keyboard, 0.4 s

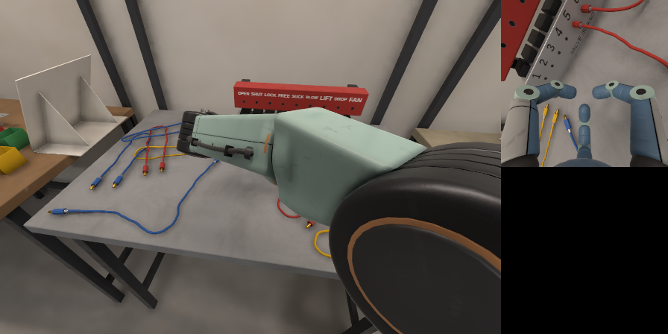R 3 362 492, 39 63 67, -6 75 -66, 27, tips 0 -22 133, 19 11 132, -18 11 133. Base. Camera 1318, 0 66 75, 100 0 0

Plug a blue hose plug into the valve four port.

> a64 r9 s22 k4 e9 j13
